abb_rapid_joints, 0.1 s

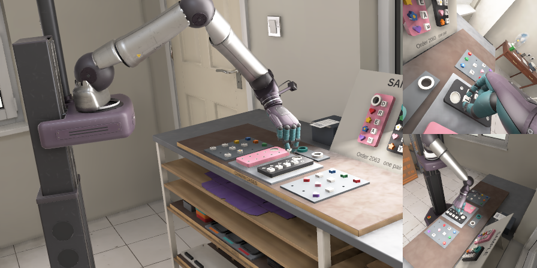R joints 16 65 34 84 95 -63 -51, 622 -49 82, -1 0 -100, 34 -94 0, 5, tips 15 33 124, 16 61 126, 6 45 62, -10 43 56, -22 41 51. Torso joints 832. Base. Camera 145 -1604 639, 12 95 -29, 98 -16 -10
MoveAbsJ [16.3,64.8,33.7,83.9,94.7,-63.2,-50.7], vmax, fine, tool0;
g_MoveTo 4.8;
Set_thumb [15.2,33.2,124.5];
Set_index [15.8,61.4,126.1];
Set_middle [6.4,44.6,62.5];
Set_ring [-10.2,42.7,56.1];
Set_little [-21.7,41.4,50.9];
Set_torso [831.9];
Set_base [0.0,0.0,0.0];

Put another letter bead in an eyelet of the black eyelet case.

MoveAbsJ [17.6,67.6,32.6,78.7,94.0,-61.4,-54.5], vmax, fine, tool0;
g_MoveTo 0.0;
Set_thumb [15.9,42.7,122.0];
Set_index [17.2,50.6,123.0];
Set_middle [6.4,44.7,62.4];
Set_ring [-10.7,42.3,56.4];
Set_little [-21.0,40.5,51.8];
Set_base [0.1,0.0,0.0];
